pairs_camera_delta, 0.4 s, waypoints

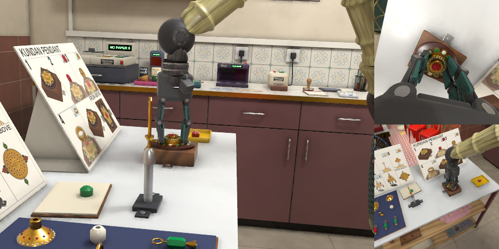R -35 22 990, -4 98 21, -99 -2 -14, 44. Camera 1152, 4 -98 -21

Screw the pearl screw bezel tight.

position x=+0 y=+0 z=+0 rotation rx=+0.0 ry=+0.6 rz=+0.1 grip=+16
